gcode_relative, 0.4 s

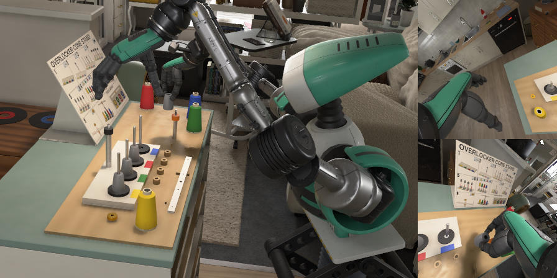R 454 -386 1053, 12 8 -99, 55 -84 0, 10, tips 16 28 124, 15 62 125, 7 45 63, -10 42 56, -22 41 51. L 584 120 1252, 0 0 -100, -100 0 0, 96, tips 15 12 123, 21 -106 124, 4 -106 125, -13 -107 122, -28 -104 102. Base. Camera 602 1126 1627, -17 -89 -43, -99 15 8

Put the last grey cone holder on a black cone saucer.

T1 G91 G1 X46.9 Y30.7 Z25.2 A-0.1 B0.0 C15.5 S0.0
